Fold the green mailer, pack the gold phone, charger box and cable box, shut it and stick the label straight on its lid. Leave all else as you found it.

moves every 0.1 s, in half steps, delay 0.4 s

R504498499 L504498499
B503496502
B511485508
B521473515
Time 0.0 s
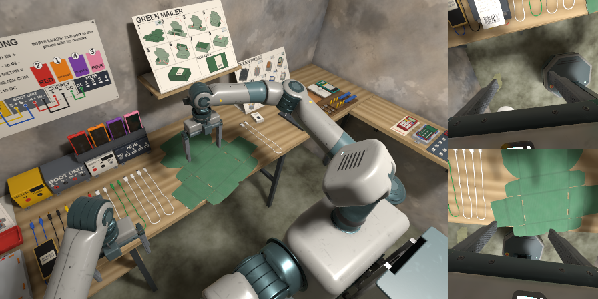C545 R480684428500600500583500556128e561630449 L429686319500600500583500556128e428655243

B527465518
B527465517
B521473514
B511486508
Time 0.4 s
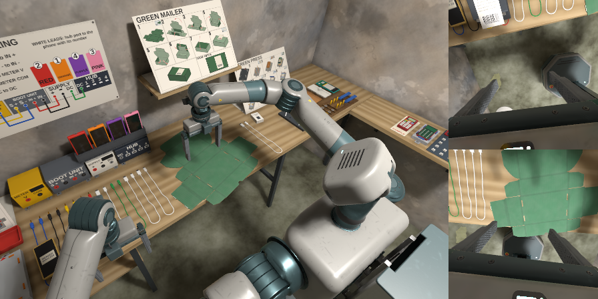C545 R479684429500600501582499557128e561630451 L431687320500600501582499557128e429655244

hold
hold
hold
hold
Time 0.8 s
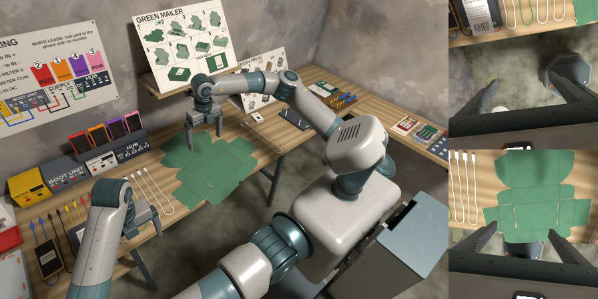C545 R480685443500600499580500561128e560630467 L436686331500600499579501561128e438655253

L504496507
hold
hold
hold
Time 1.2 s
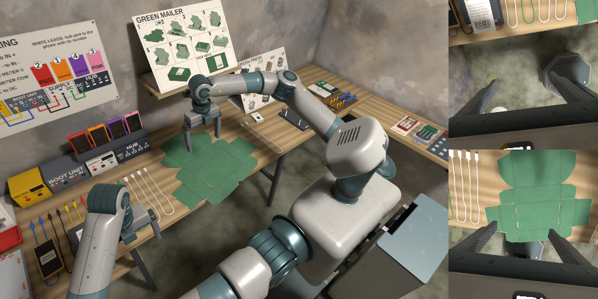C545 R479684440500600500579499561128e559629467 L436686329500600500579499561128e439656253

hold
hold
hold
hold
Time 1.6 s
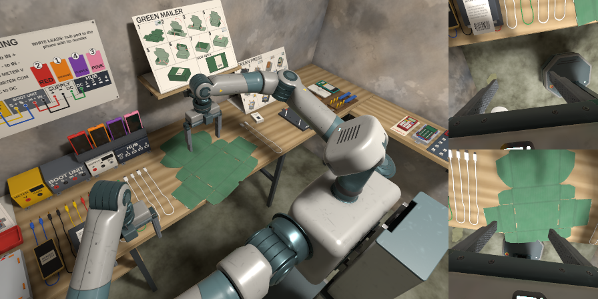C545 R479684442500600500579500561128e559630468 L436686330500600500579500561128e439656254

hold
L503500501
L503502503502498499500
L503506503501498497500
L504508505503498497500
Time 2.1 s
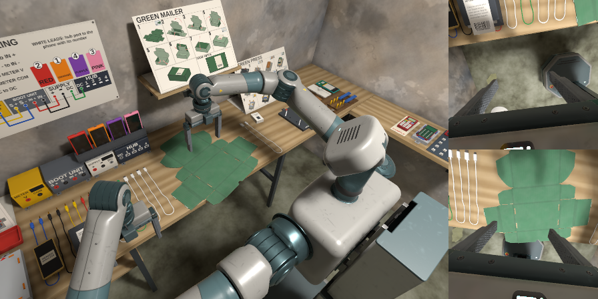C545 R479684441500600500579500561128e559630468 L436686330500600500579500561128e439655254

L504510507503498495500
L506512511505496494500
L506514513505496494500e497524503
L507518515506496494500e496530508
L508520518506496494500e495528510
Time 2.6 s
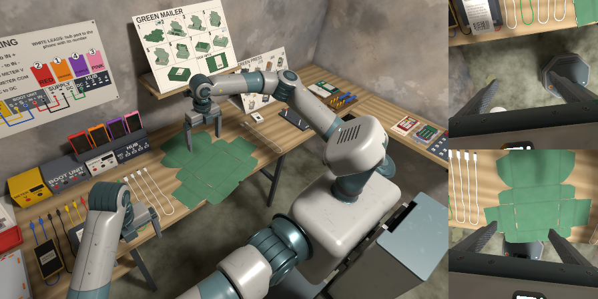C545 R479684441500600500579500561128e559630468 L436687330501600501579499561128e439656254

L507522523506494492500e494528508
L510522524506494492500e493526513
L509524529506496492500e491530518
L513524534508496491500e492532515
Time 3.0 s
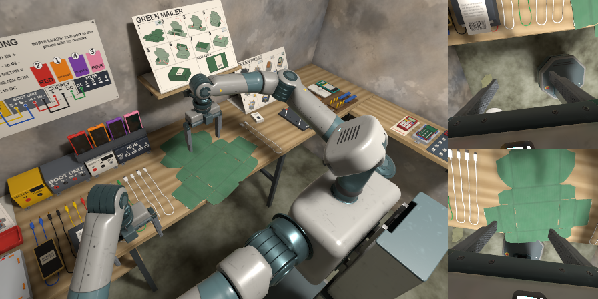C545 R479684441500600500579500561128e559630468 L436690332504600503578494563128e438659254

L514526538508498491500e489534525
L515526541507498489500e488534527
L515526546507498489500e486534530
L516524551507498489500e485532532
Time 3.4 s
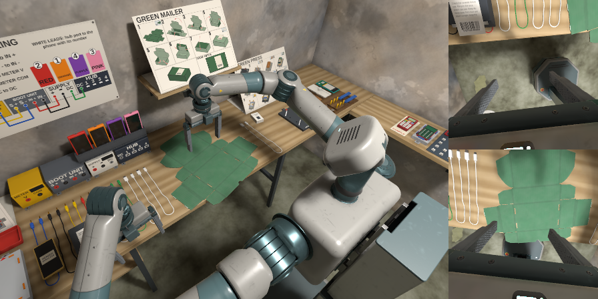C545 R479684441500600500579500561128e559630468 L437694336509599507575489565128e437664256

L519524555508500491500e483534539
L521522558506500492500e480530548
L524520562506502492500e480526548
L524518564504502492500e478520551
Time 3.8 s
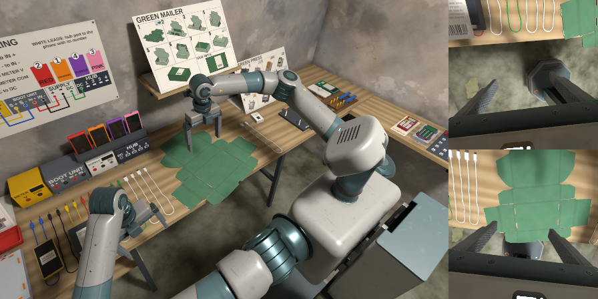C545 R479684441500600500579500561128e559630468 L439699343515598510573482565128e436669260

L527516567504504492500e478516555
L527514567504504492500e478514557
L528512569e478506562
L528510569503504497500e478500564
